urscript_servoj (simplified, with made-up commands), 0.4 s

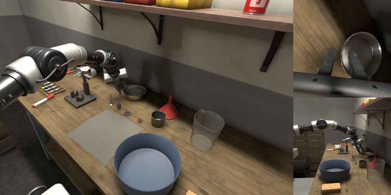R joints -20 70 0 41 -8 44 -26, 786 259 41, 43 7 -90, 71 -65 29, 36. Torso joints 260. Camera 185 -403 573, 66 52 -54, 64 -77 5
servoj([-0.3544, 1.2284, 0.0040, 0.7078, -0.1315, 0.7660, -0.4519])
rq_move(183)
set_torso([0.260])

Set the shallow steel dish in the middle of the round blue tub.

servoj([-0.3538, 1.2525, 0.0047, 0.6778, -0.1313, 0.7709, -0.4529])
rq_move(255)
